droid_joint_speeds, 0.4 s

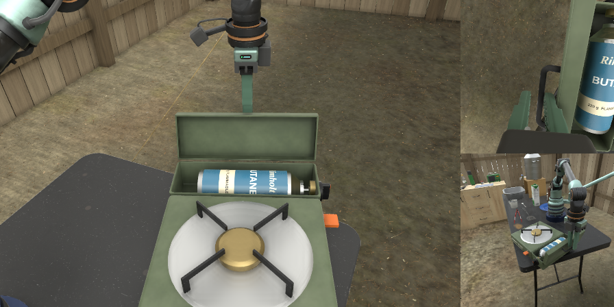R joints -27 51 56 73 52, 489 254 141, 0 0 -100, -41 -91 0, 16. Camera 254 -333 527, 25 75 -61, 94 -34 -4

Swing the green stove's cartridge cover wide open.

[-0.02, 0.08, -0.11, 0.03, 0.02, 0.80]
